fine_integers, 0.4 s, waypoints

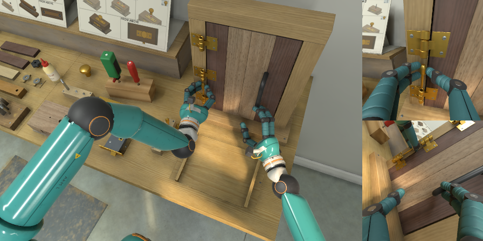R 645 -152 967, 78 63 3, 26 -36 89, 74, tips 0 -46 146, 12 44 146, -12 47 147. L 691 31 998, 99 11 -9, 11 -99 0, 9, tips 0 14 145, 12 -12 147, -12 -11 147. Base. Camera 179 -178 1714, 44 27 -86, 38 -92 -10
64542,-15169,96672,12571,15589,20073,7427,0,-4574,14587,1151,4415,14644,-1151,4713,14744,69090,3111,99791,-22579,-1228,-20729,880,0,1447,14528,1152,-1202,14696,-1152,-1084,14650,0,0,0

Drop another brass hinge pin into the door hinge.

64644,-15124,96551,12673,15627,20065,7294,0,-4573,14590,1151,7959,14046,-1152,1005,13846,69145,3063,98328,-22558,-1231,-20758,0,0,1035,14394,1151,-731,14519,-1151,-797,14546,-2,-35,1
